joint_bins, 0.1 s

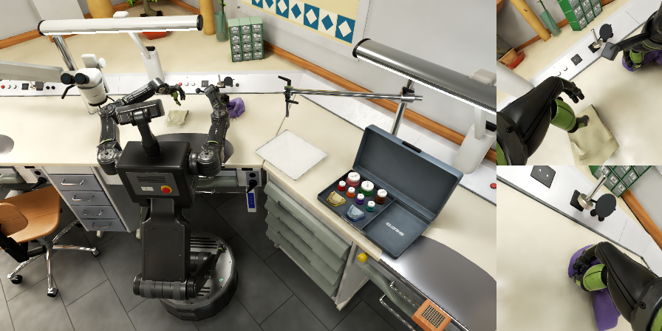R joints 87 4 -88 27 59 -60 49, 746 -148 14, 2 -1 -100, 95 -31 2, 4, tips 15 40 123, 24 60 125, 7 59 125, -10 41 63, -21 40 56. L joints 95 24 -86 70 70 -59 45, 670 73 120, 8 -16 -98, -98 16 -10, 35, tips 15 -22 124, 24 -72 125, 6 -72 125, -10 -40 66, -22 -39 59. Torso joints 354. Base. Camera -938 -536 1235, 69 10 -71, 8 -99 -6

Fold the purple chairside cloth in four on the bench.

128 128 128 127 128 128 127 45 128 125 128 128 130 128 128 130 128 128 128 129 128 128 129 128 128 128 128 128 128 128 94 128 128 128 128 128 128 128 128 128 128 128 128 128 128 128 128 128 128 128
